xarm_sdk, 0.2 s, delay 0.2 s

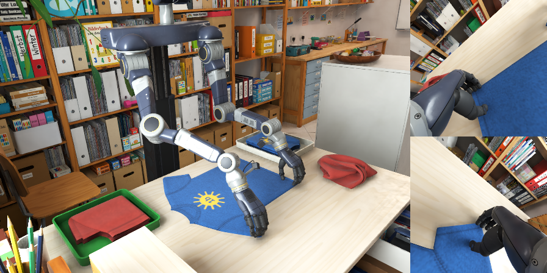R 698 -171 18, -1 -1 -100, 99 -10 -1, 41, tips 15 19 124, 21 75 125, 4 75 125, -12 76 122, -27 78 109. L 605 167 18, 0 0 -100, -100 2 0, 42, tips 15 -18 124, 21 -75 125, 4 -76 125, -12 -76 122, -28 -78 109. Base. Camera 1251 -853 717, -70 61 -38, 67 74 -5
right.set_servo_cartesian([698.0, -170.8, 18.0, -179.6, 0.5, 84.2])
right.set_gripper_position(367)
right.move_thumb(15.2, 18.8, 124.1)
right.move_index(21.0, 75.1, 125.5)
right.move_middle(4.0, 75.5, 125.1)
right.move_ring(-12.4, 76.2, 121.8)
right.move_little(-27.5, 77.6, 108.8)
left.set_servo_cartesian([605.1, 167.4, 17.6, 179.9, -0.2, -91.0])
left.set_gripper_position(374)
left.move_thumb(15.3, -18.3, 124.1)
left.move_index(21.0, -75.3, 125.2)
left.move_middle(4.1, -75.6, 125.1)
left.move_ring(-12.4, -76.2, 121.7)
left.move_little(-27.6, -77.7, 109.0)
base.move(0.0, 0.0, 0.0)

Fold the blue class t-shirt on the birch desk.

right.set_servo_cartesian([698.5, -169.0, 15.5, -179.6, 0.5, 84.2])
right.set_gripper_position(369)
right.move_thumb(15.4, 18.5, 124.1)
right.move_index(20.9, 75.2, 126.0)
right.move_middle(4.1, 75.7, 125.2)
right.move_ring(-12.5, 76.0, 121.7)
right.move_little(-27.4, 77.4, 108.8)
left.set_servo_cartesian([604.9, 167.6, 13.9, 179.9, -0.2, -90.9])
left.set_gripper_position(373)
left.move_thumb(15.4, -18.0, 124.1)
left.move_index(20.9, -75.4, 125.2)
left.move_middle(4.1, -75.8, 125.2)
left.move_little(-27.4, -77.4, 108.8)
base.move(0.0, 0.1, 0.0)
